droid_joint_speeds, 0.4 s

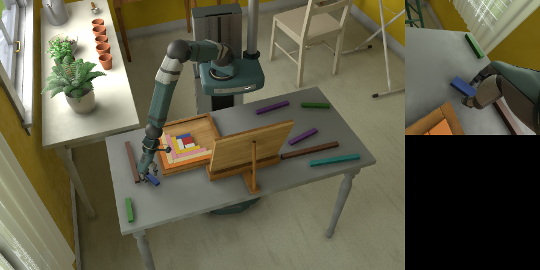R joints 45 51 98 1 10, 488 -405 779, -1 17 -99, 58 -80 -14, 20, tips 15 22 124, 15 72 125, 6 44 74. Torso joints 620. Base. Camera 1650 -230 2216, -69 5 -72, 12 99 -5

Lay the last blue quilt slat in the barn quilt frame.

[0.00, 0.00, 0.00, 0.00, 0.00, 0.86, -0.001, 0.011, 0.000, 0.000, -0.010, 0.000, 0.000, 0.000, 0.000, 0.000, 0.000, 0.000, 0.000]
